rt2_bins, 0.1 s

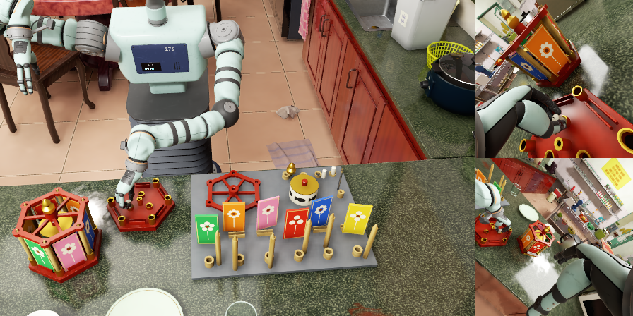R 387 -340 354, 0 0 -100, 100 0 0, 81, tips 13 -10 103, 18 89 104, 3 90 105. L 592 -101 49, -5 0 -100, -85 52 4, 9, tips 14 -29 104, 18 -51 103, 3 -51 102. Base. Camera 1485 156 1036, -73 6 -68, 8 100 0

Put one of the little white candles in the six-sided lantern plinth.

0 128 128 128 128 128 128 0 128 128 128 128 128 128 128 128 128 128 128 128 128 128 128 203 128 131 128 128 126 128 128 126 128 128 128 128
